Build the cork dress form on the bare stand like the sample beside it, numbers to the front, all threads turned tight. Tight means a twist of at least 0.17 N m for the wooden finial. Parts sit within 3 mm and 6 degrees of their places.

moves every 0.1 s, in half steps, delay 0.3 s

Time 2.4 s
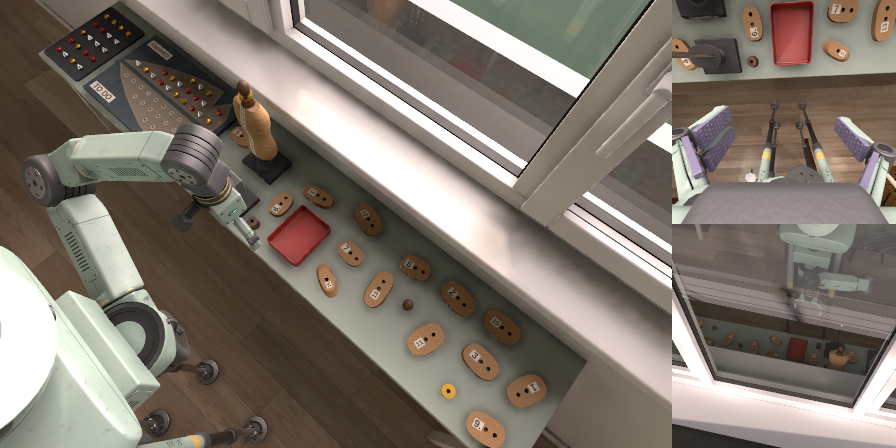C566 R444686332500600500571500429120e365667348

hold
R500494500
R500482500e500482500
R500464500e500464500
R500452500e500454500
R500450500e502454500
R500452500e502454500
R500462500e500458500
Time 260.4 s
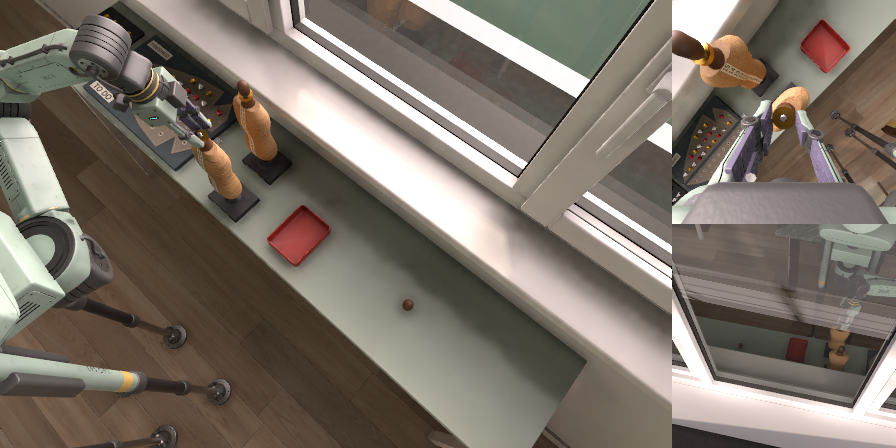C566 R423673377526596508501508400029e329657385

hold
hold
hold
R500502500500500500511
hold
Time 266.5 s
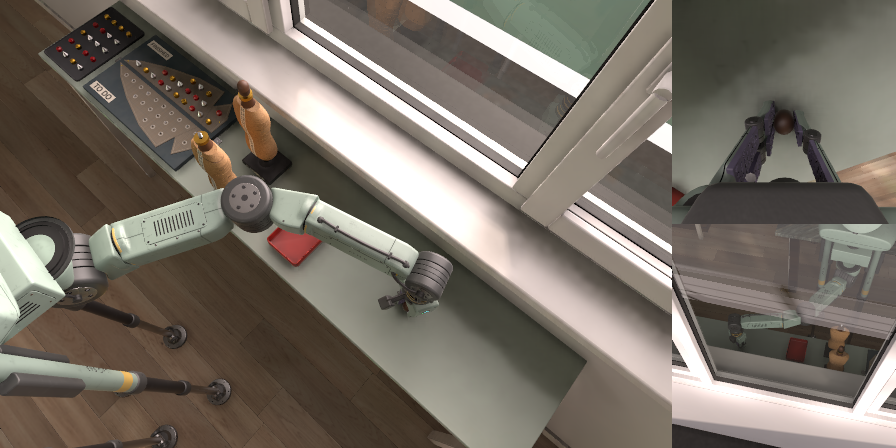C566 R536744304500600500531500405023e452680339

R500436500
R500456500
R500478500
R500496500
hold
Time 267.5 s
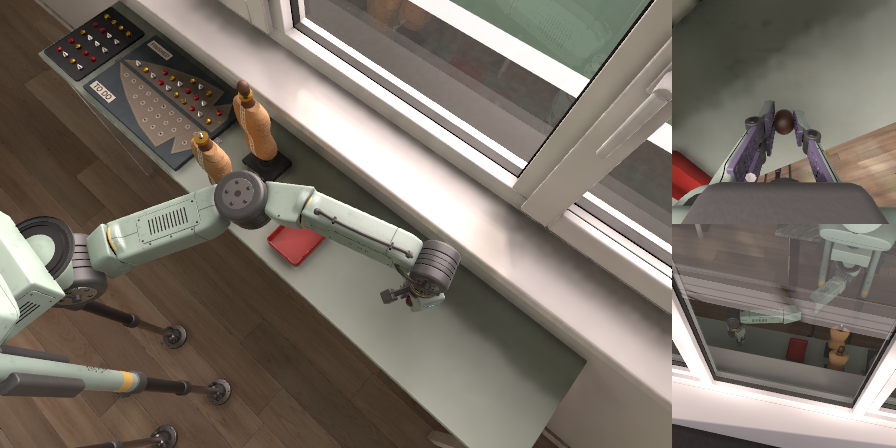C566 R535730304500600500532500405023e452672338

R405430555502446500500e425440584
R403430554502444500500
R403436554500446502500e426468570
R403438556500444502500e422474566
R403442558500444502500
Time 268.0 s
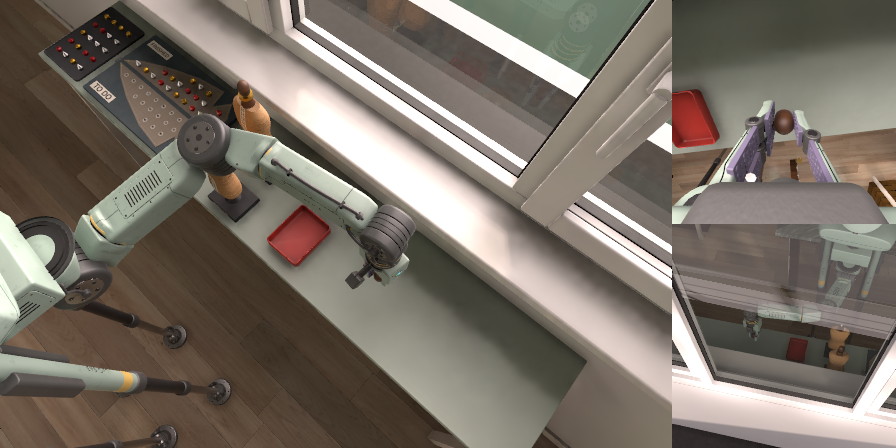C566 R512712318503600503571499430023e433657363

R399440558500444502500e413480557
R397444558500444502500e414486551
R399448560500442502500e404476542
R397448560502442502500e395464532
R395448560502442502500e390462523
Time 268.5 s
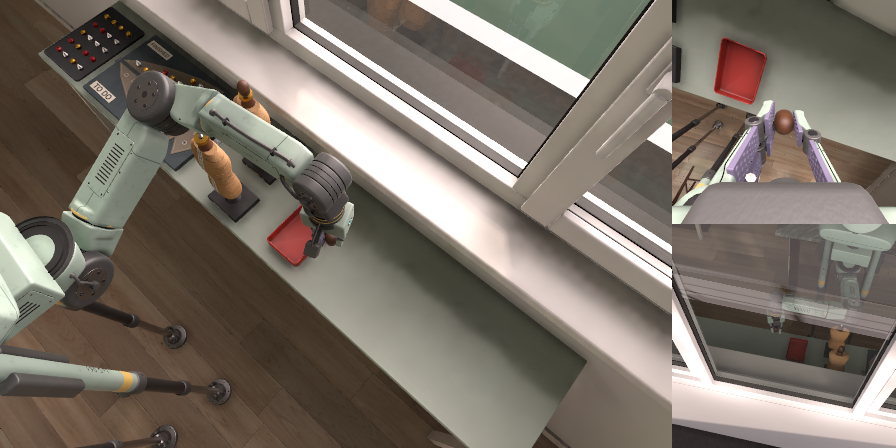C566 R488697331502600503595499468023e415651377

R397450558502442502500e388466517
R397450560500444502500e387470511
R401450562500448502500e387476505
R402450568500450502500e388482497
R406450571498456502500
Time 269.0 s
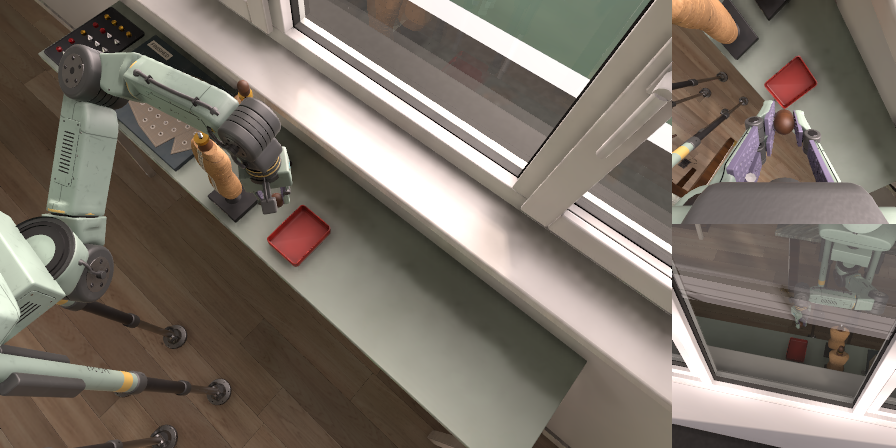C566 R458682349500600505597499525023e380642386

R408448577496458502500
R414450577496464500500
R420454576496468498500e415502483
R437472561498476498500e430494478
R459494539498484500500e453496484
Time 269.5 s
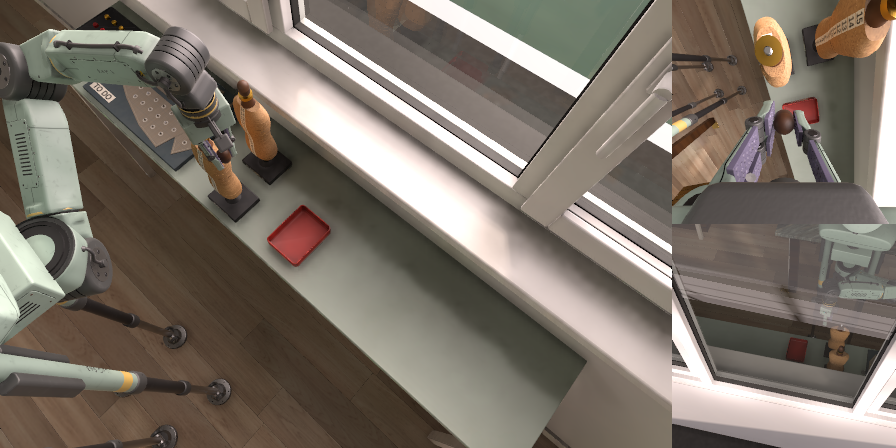C566 R436670366499600502581500559023e357640386

R478510520
R493516509500496500500
R500516502
R500512500
R500508500
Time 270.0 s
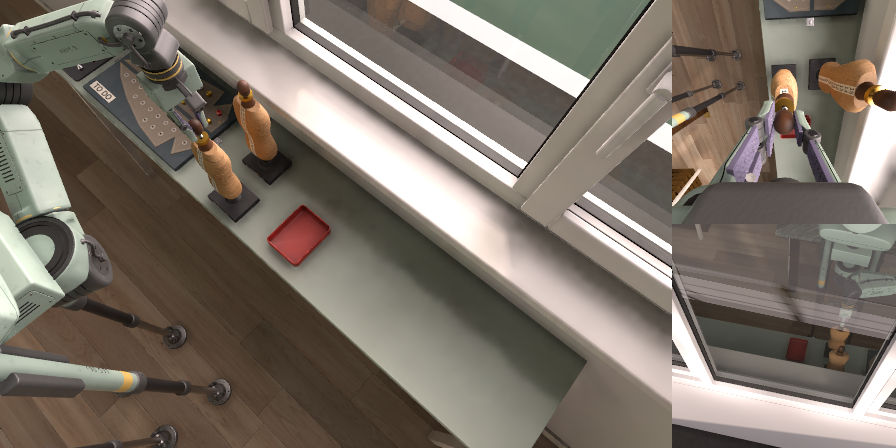C566 R424667378500600500571500571023e341641382

hold
hold
hold
R500506500
R500512500500508500500
R500512500500546500500
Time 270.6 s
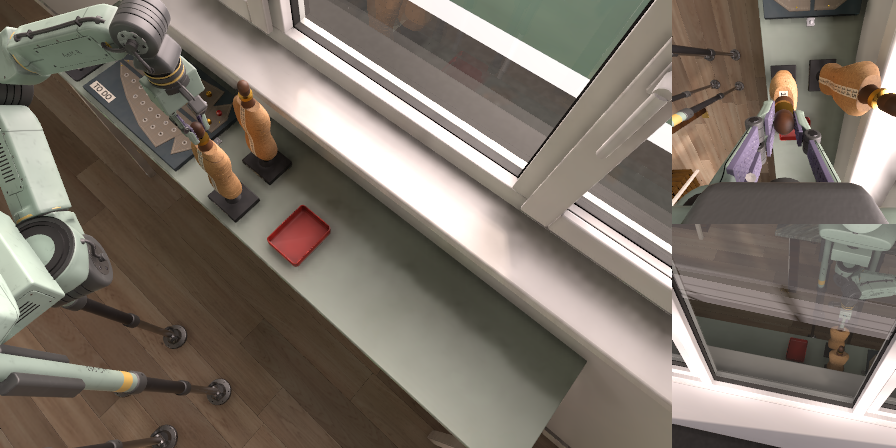C566 R424669378500600500570500571023e340642383

R502506500500588500500e520542530
R502506500500610502500e513524517
R502506498500612502500e504508504
R502506498500612502500e500502500
R502506498498612502500e502502500
